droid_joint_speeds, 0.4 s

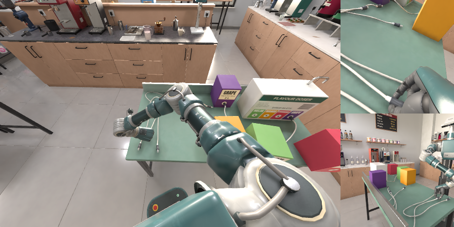R joints 74 8 -115 78 -106 97 19, 486 -39 23, 25 -6 -97, -43 -90 -6, 3, tips 15 35 124, 16 60 125, 7 45 63, -10 43 56, -22 42 51. Torso joints 833. Base. Camera 123 -32 686, 56 -24 -80, -40 -92 0

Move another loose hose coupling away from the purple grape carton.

[-0.02, -0.01, -0.01, -0.03, -0.01, -0.02, -0.01, 0.94, -0.002, -0.027, 0.006, -0.003, 0.027, 0.007, 0.000, 0.000, 0.000, 0.000, 0.000, 0.000, 0.000, 0.000, 0.000, 0.000, 0.000, 0.000, 0.000]
